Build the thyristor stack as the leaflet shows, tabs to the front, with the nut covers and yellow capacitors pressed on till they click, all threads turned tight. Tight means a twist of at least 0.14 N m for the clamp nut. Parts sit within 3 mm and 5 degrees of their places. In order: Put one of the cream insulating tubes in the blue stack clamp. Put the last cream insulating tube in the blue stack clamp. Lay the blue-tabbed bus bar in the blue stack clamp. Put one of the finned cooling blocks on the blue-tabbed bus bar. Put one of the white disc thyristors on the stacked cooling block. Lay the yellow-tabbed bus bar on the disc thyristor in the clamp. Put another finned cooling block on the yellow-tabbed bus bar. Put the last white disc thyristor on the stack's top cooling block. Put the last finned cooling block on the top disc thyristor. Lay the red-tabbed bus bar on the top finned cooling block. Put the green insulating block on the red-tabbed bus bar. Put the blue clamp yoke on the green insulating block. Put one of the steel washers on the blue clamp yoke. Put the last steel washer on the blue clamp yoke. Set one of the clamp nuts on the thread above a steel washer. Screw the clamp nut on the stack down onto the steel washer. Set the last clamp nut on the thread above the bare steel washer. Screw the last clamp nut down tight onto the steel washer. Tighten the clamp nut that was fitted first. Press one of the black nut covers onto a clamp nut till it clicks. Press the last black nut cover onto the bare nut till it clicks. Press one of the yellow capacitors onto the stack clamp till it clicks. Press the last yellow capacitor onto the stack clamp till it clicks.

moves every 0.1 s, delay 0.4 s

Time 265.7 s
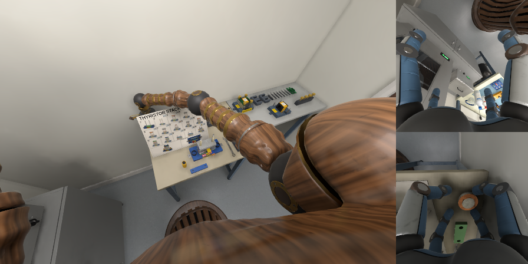C555 R411706410497600509540493592071t500455679i545500679m500546679r455500679e503600359 L370583204500600500593500538196t500610679i610500679m500390679r390500679e383519305 E478555

hold
hold
hold
R504498496499500500500
R505499492
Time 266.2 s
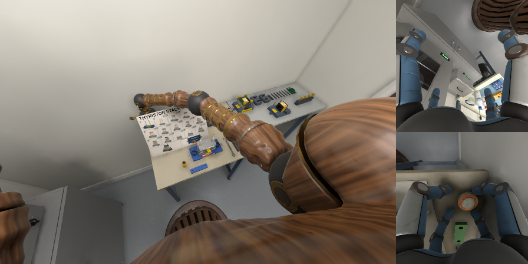C555 R411705410496599510540493592071t500454679i545500679m500546679r455500679e503600359 L370583204500600500593500538196t500610679i610500679m500390679r390500679e383519305 E478555

R505499490498500500500
R505499490497500499500
R505499490e497499499
R504499492498500499500
R502499499
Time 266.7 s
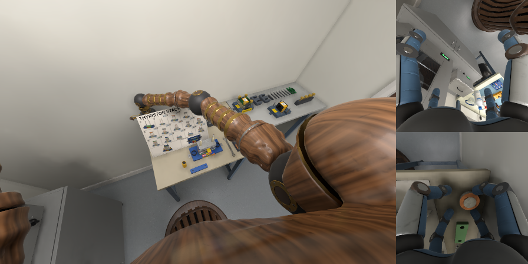C555 R412705408497600509540493592072t500454679i545500679m500546679r455500679e505600360 L370583204500600500593500538196t500610679i610500679m500390679r390500679e383519305 E478555

R499499504
R498499508m501498500
R498499508m500499500
R500499505
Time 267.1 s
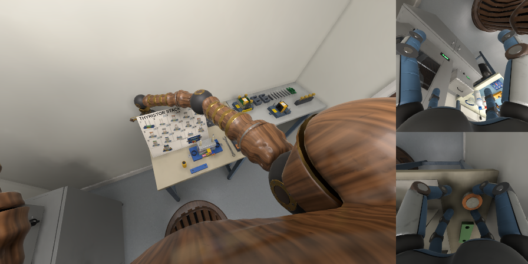C555 R413706405498600505540496592072t500454679i546500679m500547679r455500679e505600360 L370583204500600500593500538196t500610679i610500679m500390679r390500679e383519305 E478555

hold
hold
hold
hold
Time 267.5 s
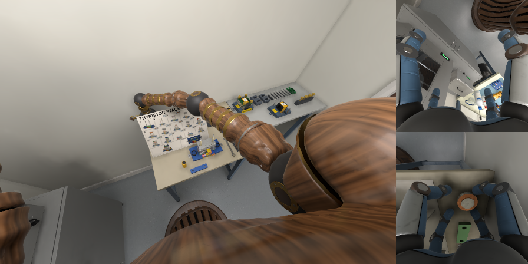C555 R412706408498600505540496592071t500454679i546500679m500545679r455500679e501600357 L370583204500600500593500538196t500610679i610500679m500390679r390500679e383519305 E478555

R500498500501500501500t500503500i497500500m500497500r503500500
R499498502502500501500t500503499i497500499m500496499r504500499
R500499503503500501500t500509497i487500496m500487496r513500496
R500499502503500501500t500501500i499500500m500499500r501500500
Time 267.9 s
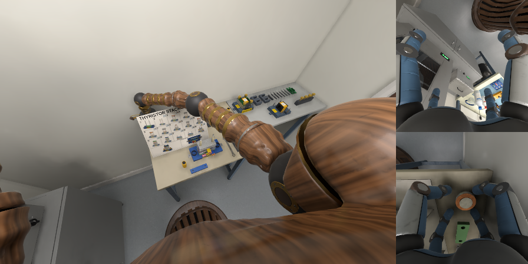C555 R412706409498600505540496592071t500454679i546500679m500545679r455500679e501600358 L370583204500600500593500538196t500610679i610500679m500390679r390500679e383519305 E478555

R501499501502500501500t500507498i491500497m500491497r509500497
Rt500513495i483500493m500483493r517500493
Rt500515494i479500491m500479491r521500491
Rt500493503i508500504m500509504r491500504
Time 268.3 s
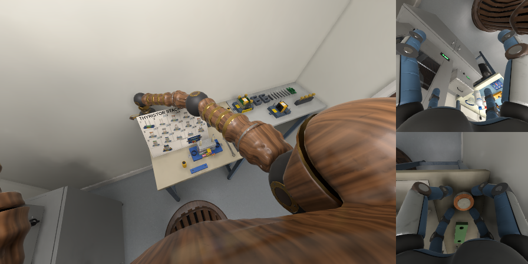C555 R411706410497600508540494592057t500461677i538500677m500538677r463500677e501600358 L370583204500600500593500538196t500610679i610500679m500390679r390500679e383519305 E478555

Rt500490504i511501505m500513505r488501505
Rt500489504i513501505m500514505r487501505
Rt500497502i505500502m500505502r495500502
Rt500505500i495500500m500494500r506500500
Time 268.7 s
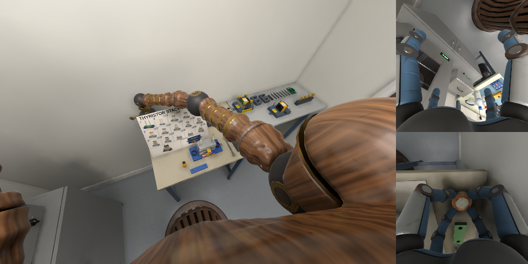C555 R411706410496600509540493592044t500467675i532500675m500531675r469499675e502600358 L370583204500600500593500538196t500610679i610500679m500390679r390500679e383519305 E478555

Rt500507499m500492499r507500499
Rt500507499i493500499m500492499r508500499
Rt500506499i493500499m500493499r507500499
Rt500505500i494500500m500494500r506500500
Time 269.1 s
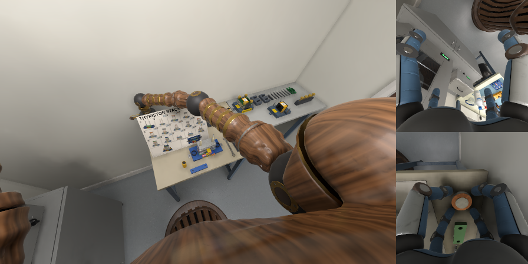C555 R411706410496600509540493592066t500458680i543500680m500543680r458500680e502600358 L370583204500600500593500538196t500610679i610500679m500390679r390500679e383519305 E478555

Rt500499500i495500500m500495500r505500500
Rt500503499i495500498m500495498r505500498
Rt500509496i487500494m500487494r513500494
Rt500515493i479500489m500480489r520500489
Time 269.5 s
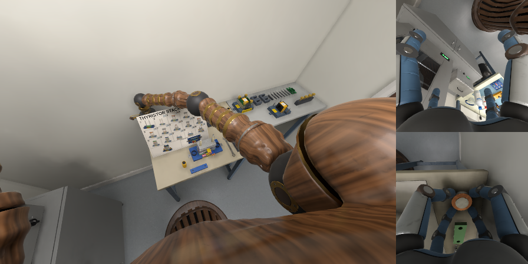C555 R411706410497600509540493592048t500466679i534500679m500534679r467500679e502600358 L370583204500600500593500538196t500610679i610500679m500390679r390500679e383519305 E478555

Rt500515493i478500489m500479489r522500489
R502490498r521500489
R503474497m501481490
R503459496e513479513
R503450494e513474514
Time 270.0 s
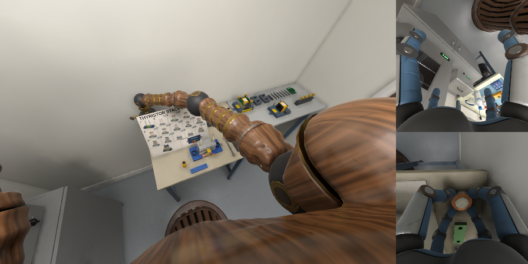C555 R411706410497600509540493592044t500467678i532500679m500531678r469500679e502600358 L370583204500600500593500538196t500610679i610500679m500390679r390500679e383519305 E478555

R504444494e512473513
R503443494e510472511
R503444494e508472509
R503444494e506473507
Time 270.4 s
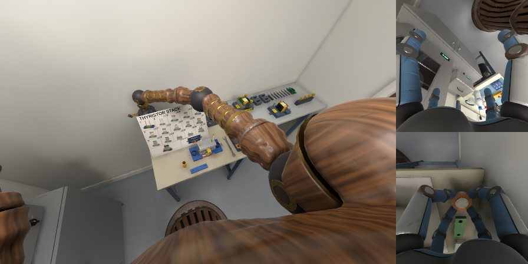C555 R412694409496599510540493592044t500467678i532500678m500531678r469500678e509592364 L370583203500600500593500538196t500610679i610500679m500390679r390500679e383519305 E478555

R503443494e503471506
R503443493e501472505
R506444493e506474504
R510446491e510475504
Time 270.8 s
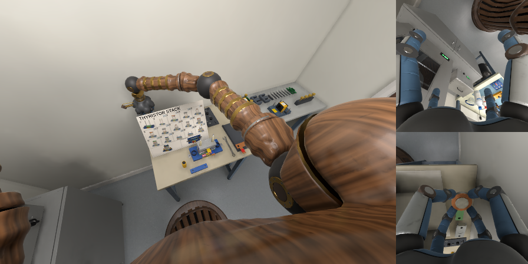C555 R413670407496599510540492592044t500467678i532500678m500531678r469500678e515579370 L370583203500600500593500538196t500610679i610500679m500390679r390500679e383519305 E478555

R520453486e519475507
R533465481e533483509
R544477478i479499489m500481491e543490509
R549485478e546493508
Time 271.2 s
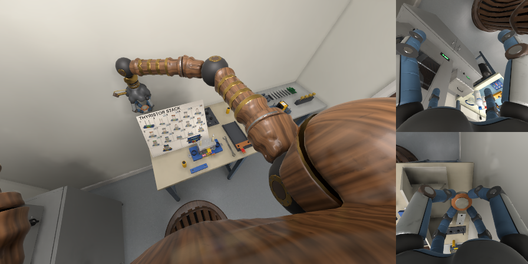C555 R414646404496599510540493592044t500467678i532500678m500531678r469500678e520567373 L370583203500600500593500538196t500610679i610500679m500390679r390500679e383518305 E478555

R551494476e547498505 Le503505504
R551498476e546500503
R551502476e546503501
R550502477e546501498 Le503503504
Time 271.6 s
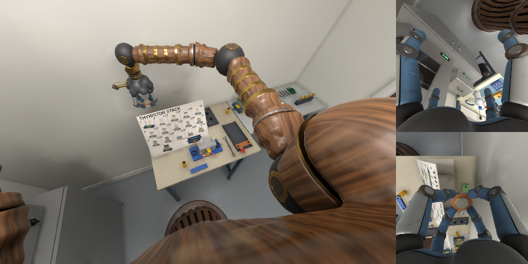C555 R429633396496599510540492591044t500467678i532500678m500531678r469500678e539561377 L370583204500600500593500538196t500610679i610500679m500390679r390500679e383519305 E478555

R551506476e547502496
R551507476
R551506477
R550508477
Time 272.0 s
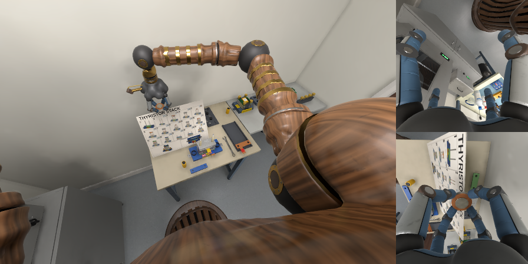C555 R450634386496599510540492591044t500467678i532500678m499531678r469500678e561561377 L370584203500600500593500538196t500610679i610500679m500390679r390500679e382520305 E478555

R550510477e546505488
R550511477i480498490m501482491e545503485
R549512477e546505482
R549514477e544508480
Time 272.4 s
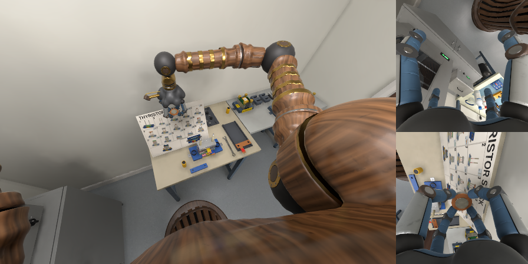C555 R472635377496599510540492591044t500467678i532500678m499531678r469500678e582561374 L370581204500600500593500538196t500610679i610500679m500390679r390500679e382519305 E478555

R548516478e543509477
R546520479e542512475
R538526482e535515477
R527536487e523520483
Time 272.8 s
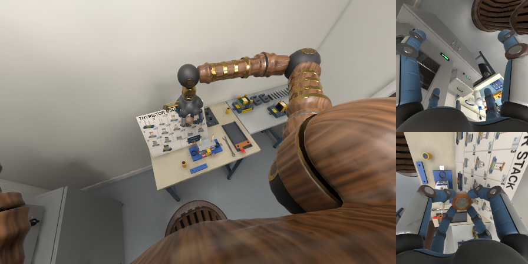C555 R493641367496599510540493592044t500467678i532499678m500531678r469500678e603564366 L370582204500600500593500538196t500610679i610500679m500390679r390500679e382520305 E478555

R514543492e509525491
R505549497e500530496
R500547499e495528499
R500539499e495523499
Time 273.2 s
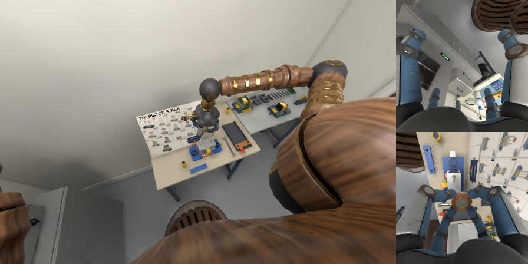C555 R511652360496599509540493592044t500467678i532499678m500531678r469500678e618571356 L370583204500600500593500538196t500610679i610500679m500390679r390500679e382519305 E478555

R501525498e497515499
R501509497
R500500498
hold
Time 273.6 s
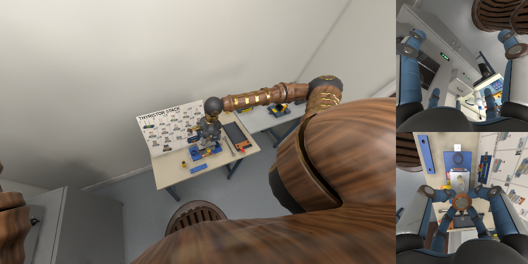C555 R513673359496600509540493592044t500467678i532499678m500531678r469500678e618583354 L370582204500600500593500538196t500610679i610500679m500390679r390500679e382519305 E478555

hold
hold
hold
R500499499
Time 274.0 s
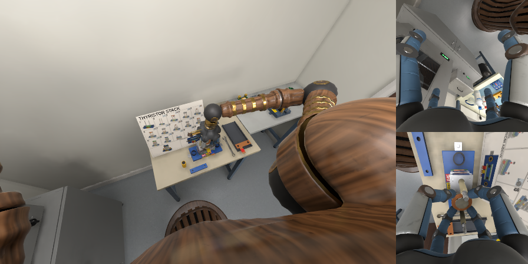C555 R513677358496600509540493592044t500467678i532499678m500531678r469500678e617584354 L370582204500600500593500538196t500610679i610500679m500390679r390500679e382519305 E478555

hold
Rt500515492m500483492r521499489
hold
hold
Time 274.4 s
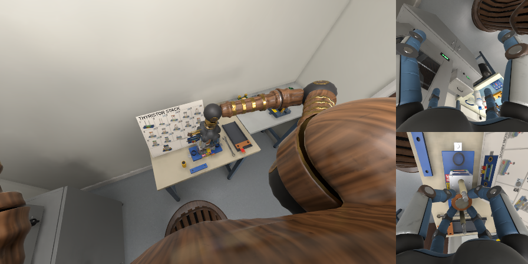C555 R513677358496600509540493592044t500467678i532499678m500531678r469500678e618584354 L370582204500600500593500538196t500610679i610500679m500390679r390500679e382519305 E478555

R500502499498500501500
R501504500497500502500
R501506500498500502500
R500507499499500501500
hold
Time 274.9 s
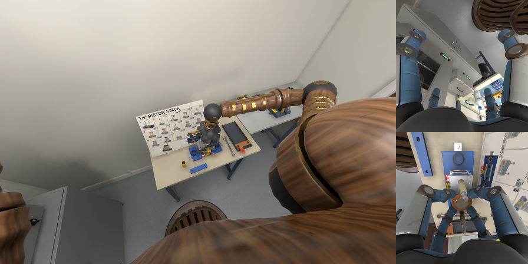C555 R513677358496600508540494592044t500467678i532499678m500531678r469500678e618585354 L370582204500600500593500538196t500610679i610500679m500390679r390500679e382519305 E478555

R500500499
hold
hold
Rt500511495i484499493m500487495r516499493
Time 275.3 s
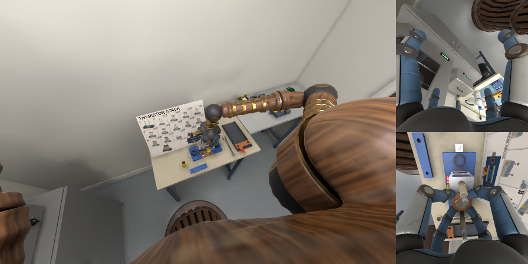C555 R513680359494600505540497592044t500467678i533499678m500531678r469500678e619587352 L370582204500600500593500538196t500610679i610500679m500390679r390500679e382519305 E478555

R500499499t500504499i494500498m500495499r505500498
R500498499t500499500i501500500m500501500r499500500
R500494499t500499500i501500500r499500500
R500482499t500498499i501500499m500501499r499500499
R500467499t500498499i502500499m500502499r498500499e501479504
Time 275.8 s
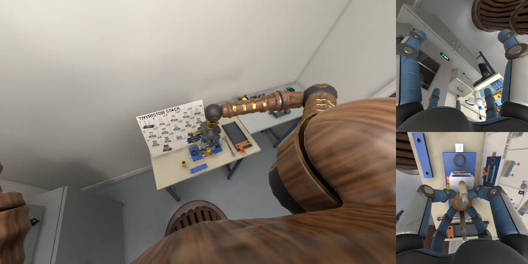C555 R513680359494600506540497592044t500467678i533500678m500531678r469500678e619586352 L370582204500600500593500538196t500610679i610500679m500390679r390500679e382519305 E478555

R500456500t500494500i506500500m500507500r493500500e501471505
R498450505500501500500t500489501i512500501m500513501r487500501e498469506
R493452516t500484501i516500501m500517501r483500501
R489457527500502500500t500482501i518500501m500519501r481500501
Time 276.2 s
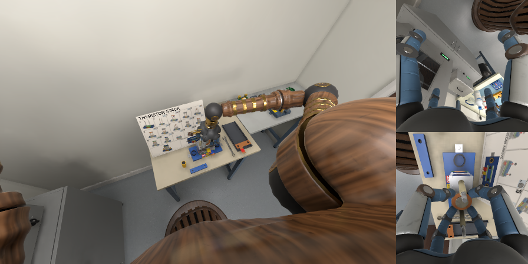C555 R513675359494600506540497592048t500465678i534500678m500533678r467500678e620582353 L370582204500600500593500538196t500610679i610500679m500390679r390500679e382519305 E478555

R486464536500502499500t500486500i515500500m500516500r484500500
R484469541501502499500e481482515
R483472543501502500500m500505500r495500500e478483515
R483474544501502500500e478485515
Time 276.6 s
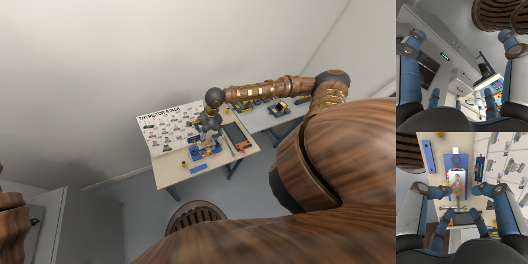C555 R511655364494600506541497591077t500450679i548500679m500547679r453500679e618570356 L370583204500600500593500538196t500610679i610500679m500390679r390500679e382519306 E478555

R483477545501502500500e477488514
R483478545501502500500i501500500m500501500e475490514
R482481546501502500500e473491514
R482482547502502500500e471493514
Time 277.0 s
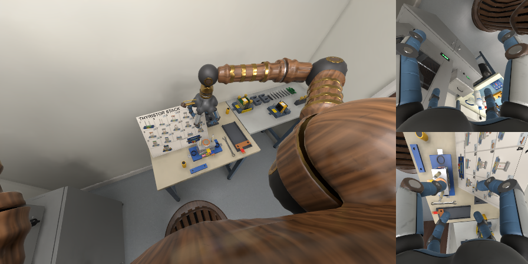C555 R505642382495600507544496590100t500439679i560500679m500560679r440500679e610563362 L370583204500600500593500538196t500610679i610500679m500390679r390500679e382519305 E478555

R482485548e469496514
R482490548502501500500e466497514
R482499548502502500500e465501513
R483508546502502500500e465508512
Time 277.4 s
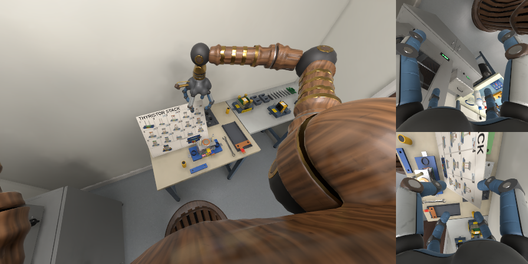C555 R497632402496600507546496589101t500439679i561500679m500561679r440500679e598558368 L370582204500600500593500538196t500610679i610500679m500390679r390500679e382519305 E478555

R486524537502502500500e471518509
R491540525502502500500e478522506
R496550512e486529503
R499553504e491531501
